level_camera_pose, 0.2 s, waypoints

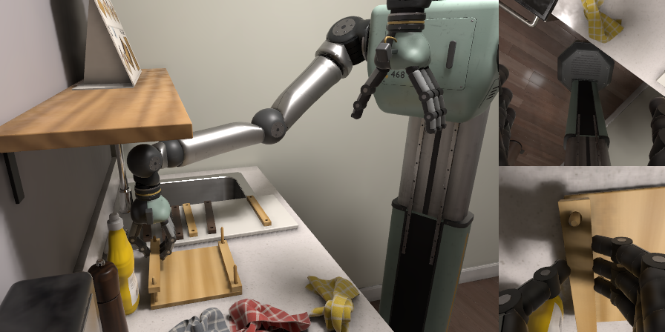R -240 492 773, 0 100 0, 97 0 23, 18, tips 0 -19 144, 23 16 146, 0 16 146, -23 16 146. L 266 138 656, 0 100 0, -70 0 71, 126, tips 0 76 145, 23 -74 147, 0 -74 147, -23 -74 147. Base. Camera 1465, 0 33 94, 100 1 0
R440623443500600500597500523018t500500500i500500500m500500500r500500500 L566535414500600500430500571126t500500500i500500500m500500500r500500500 B500500500

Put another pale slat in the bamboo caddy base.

R440628443499600499597501523004t500526487i500486495m500486495r500486495 L567534414500600500430500571126 B500499501
